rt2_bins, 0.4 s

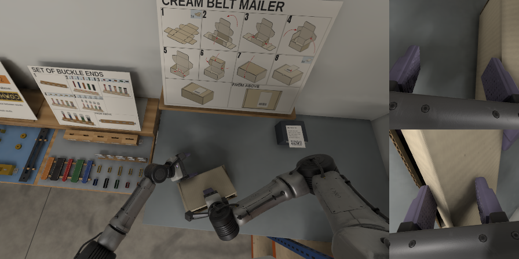R 201 -71 128, 41 10 -91, 89 20 42, 54. L 356 -6 76, 17 -80 -58, -98 -21 0, 84. Base. Head -8 69. Camera 215 -8 887, 36 -5 -93, -14 -99 0

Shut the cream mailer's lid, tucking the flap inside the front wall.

0 127 128 125 128 127 128 112 128 128 128 128 128 128 26 128 128 128 128 128
